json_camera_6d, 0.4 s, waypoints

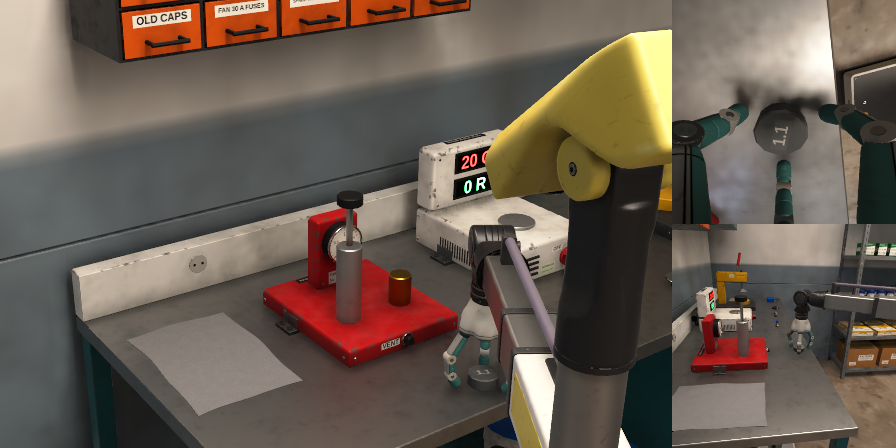R 253 262 1816, -1 92 39, -19 39 -90, 82, tips 0 -49 147, 42 24 147, -42 24 147. Camera 978, 1 -92 -40
{"arm": {"position": [0.253, 0.262, 1.816], "rotation": [0.982, 0.084, -0.168, -0.188, 0.386, -0.903], "gripper": 0.082, "thumb": [0.000, -0.049, 0.147], "index": [0.042, 0.024, 0.147], "middle": [-0.042, 0.024, 0.147]}}

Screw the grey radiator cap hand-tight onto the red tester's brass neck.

{"arm": {"position": [0.259, 0.259, 1.822], "rotation": [0.982, 0.084, -0.169, -0.188, 0.386, -0.903], "gripper": 0.071, "thumb": [0.000, -0.043, 0.147], "index": [0.037, 0.021, 0.147], "middle": [-0.037, 0.021, 0.147]}}
